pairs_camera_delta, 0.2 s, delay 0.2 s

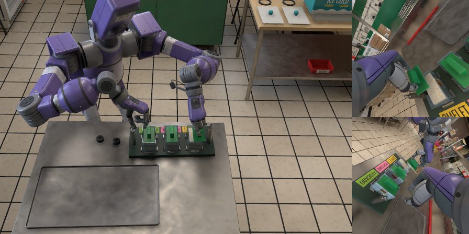R -141 34 1426, 1 87 49, 100 -5 7, 12, tips 15 28 124, 15 66 126, 6 44 74, -10 40 66. L 91 44 1468, 24 69 68, -3 -69 72, 27, tips 16 -18 124, 14 -76 125, 6 -45 63, -10 -42 56. Base. Camera 2019, 3 -71 -70

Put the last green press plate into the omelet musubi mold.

R: position x=+0 y=+0 z=+0 rotation rx=+0.0 ry=+0.0 rz=+0.0 grip=+1 thumb thumb_x=+0 thumb_y=+0 thumb_z=+0 index index_x=-1 index_y=-1 index_z=+0 middle middle_x=+0 middle_y=+0 middle_z=+0 ring ring_x=+0 ring_y=+1 ring_z=-1 | L: position x=-14 y=-13 z=+32 rotation rx=+0.3 ry=-1.4 rz=-0.5 grip=-16 thumb thumb_x=+1 thumb_y=-13 thumb_z=-2 index index_x=+1 index_y=+12 index_z=-2 middle middle_x=+0 middle_y=+0 middle_z=+0 ring ring_x=+0 ring_y=+0 ring_z=+1 | base forward=+0 left=+0 turn_left=+0.0
